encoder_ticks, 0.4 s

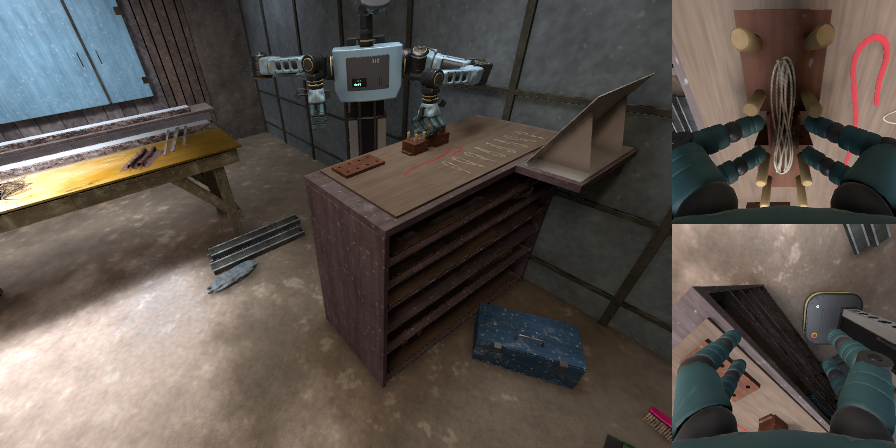R joints 108 61 -98 122 -78 93 60, 399 -215 1028, 0 0 -100, -100 0 0, 89, tips 18 -53 131, 19 53 131, -19 53 131, -19 -53 131. L joints 66 63 -67 123 -99 96 92, 399 230 943, 0 0 -100, 82 57 0, 34, tips 19 25 109, 19 -25 109, -19 -25 110, -19 25 110. Torso joints 696. Base. Camera 1682 -66 1403, -82 -8 -57, -4 100 -8
3280,2747,936,3431,1157,3102,2725,89,18,-53,131,19,53,131,-19,53,131,-19,-53,131,2798,2769,1280,3449,925,3142,3098,34,19,25,109,19,-25,109,-19,-25,110,-19,25,110,696,0,0,2048

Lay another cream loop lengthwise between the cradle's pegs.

3281,2747,937,3432,1158,3102,2727,90,18,-53,131,19,53,131,-19,53,131,-19,-53,131,2825,2895,1342,3459,1013,3170,2849,34,19,26,109,19,-25,109,-19,-26,110,-19,26,110,696,0,0,2048
